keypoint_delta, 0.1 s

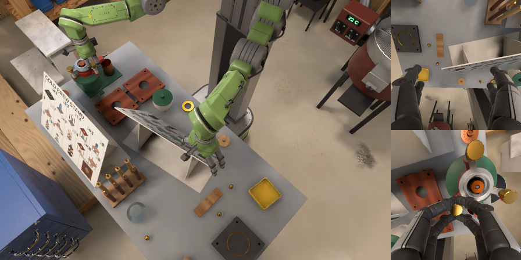R -428 1009 793, 0 100 0, -52 0 85, 0, tips 18 -3 145, 18 6 146, -18 4 145, -18 -5 145. L 46 875 325, 0 100 0, -70 0 72, 126, tips 18 74 147, 18 -74 147, -18 -74 147, -18 74 147. Base. Camera 1188, 2 90 43, 100 -3 0

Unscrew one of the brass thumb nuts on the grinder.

R500501500506500505495500495t500529478i500457463m500459464r500541465 L500500500 B500500500
